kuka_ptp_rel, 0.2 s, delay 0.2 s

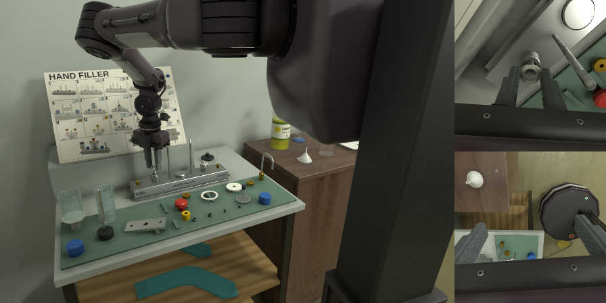R joints 152 58 -146 115 -79 26 -151, 420 -331 363, -1 0 -100, -96 -26 1, 110. L joints 87 43 -118 72 -61 7 78, 542 332 98, 0 0 -100, -68 -73 0, 26. Torso joints 839. Camera -404 382 531, 88 -28 -39, -31 -95 1

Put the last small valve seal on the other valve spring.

L: PTP_REL {A1 -0.19, A2 -0.12, A3 0.00, A4 -0.18, A5 0.14, A6 -0.02, A7 -0.02}
L: GRIP(20.2)
